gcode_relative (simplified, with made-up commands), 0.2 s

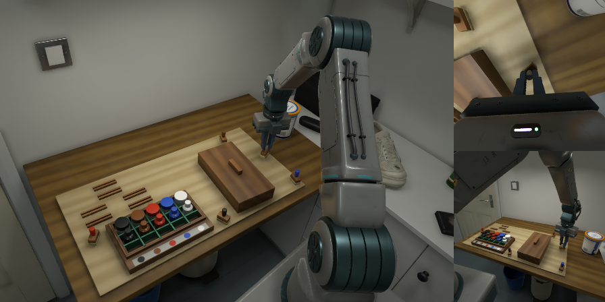R 511 -348 71, 0 0 -100, -45 -89 0, 12. Base. Camera -8 389 787, 52 -55 -65, -67 -74 9

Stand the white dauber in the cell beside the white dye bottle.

G91 G1 X-3.2 Y17.8 Z32.2 A0.0 B0.0 C-1.4 S8.9
